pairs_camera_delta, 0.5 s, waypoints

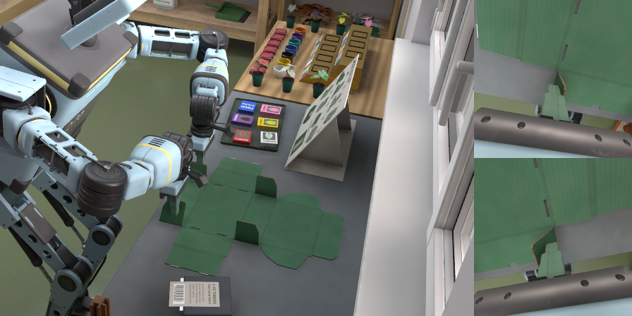R -174 144 1670, -7 83 55, -27 52 -81, 0. L -111 25 1848, -7 82 56, -27 53 -81, 0. Base. Camera 1108, 8 -83 -55

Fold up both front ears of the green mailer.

R: position x=+3 y=+18 z=+34 rotation rx=+0.2 ry=-0.4 rz=+0.0 | L: position x=-8 y=+43 z=+4 rotation rx=-0.4 ry=-0.6 rz=+0.3 | base forward=+0 left=+0 turn_left=+0.0
